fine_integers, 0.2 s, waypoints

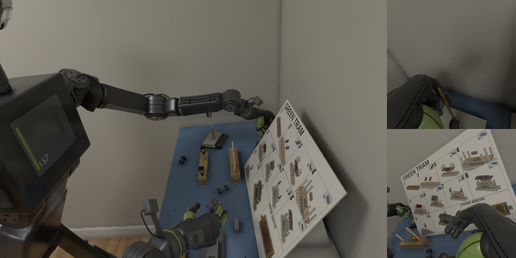R 462 -8 131, -5 94 -35, 100 5 0, 30, tips 15 24 124, 24 69 125, 6 69 126, -10 40 66, -21 39 59. L 667 410 74, 32 -23 -92, -66 -75 -4, 14, tips 18 -27 107, 17 -67 108, 7 -44 68, -10 -42 60, -21 -39 55. Base. Camera 571 -480 635, -20 85 -49, 98 14 -14
46182,-783,13077,-14249,-14948,-9894,3009,1500,2412,12397,2412,6893,12510,637,6948,12553,-998,4030,6561,-2126,3869,5909,66724,40966,7423,27842,-10607,5876,1357,1757,-2681,10662,1730,-6716,10759,674,-4362,6834,-1009,-4226,5997,-2126,-3881,5459,0,0,0

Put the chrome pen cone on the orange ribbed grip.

46193,-781,13039,-14251,-14946,-9892,3030,1497,2423,12397,2395,6854,12508,634,6942,12556,-1004,4012,6529,-2090,3875,5912,66722,41025,9866,27969,-10655,5469,1380,1754,-2697,10644,1702,-6767,10771,574,-4359,7381,-1008,-4009,6397,-2088,-3914,5600,0,5,4
